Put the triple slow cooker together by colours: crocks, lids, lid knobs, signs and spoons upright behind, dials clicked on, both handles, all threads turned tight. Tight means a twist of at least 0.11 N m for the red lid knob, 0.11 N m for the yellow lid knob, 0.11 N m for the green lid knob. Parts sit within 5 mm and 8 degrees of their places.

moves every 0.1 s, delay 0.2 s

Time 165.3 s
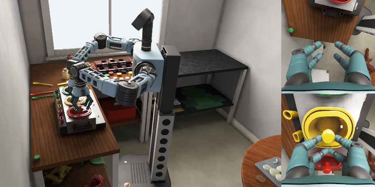C529 R402717610501600498595500531024t519480631i519520630m481505626r481496626e437639676 L431687532501600500586499551030t518523631i519476631m481477631r481523631e492636488

R489502507500574500500
R491502509500574500500i499458472r500525482
R492502511499575500500i499458472
R495502513499575500500i499458472
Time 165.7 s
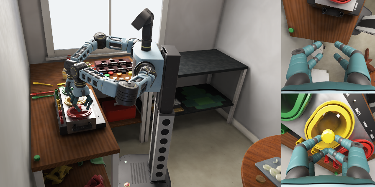C529 R397717611499600499582500443024t519480631i519520630m481505626r481496626e437638674 L430687532501600500586499551030t518523631i519476631m481477631r481523631e492636488

R497502514499573500500i499458473e501492501
R499502513500563500500i499458473e501492500
R500502510500550500500i499458473r500524483
R501501507500532500500i499458473m500476483
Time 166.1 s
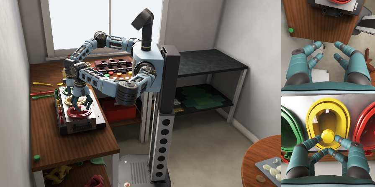C529 R395717614498600499525500403024t519480630i519520630m481505626r481496626e437636675 L430687532501600500586499551030t518523631i519476631m481477631r481523631e492636488

Ri499458473
Ri499458473
Ri499458473
Ri499458473
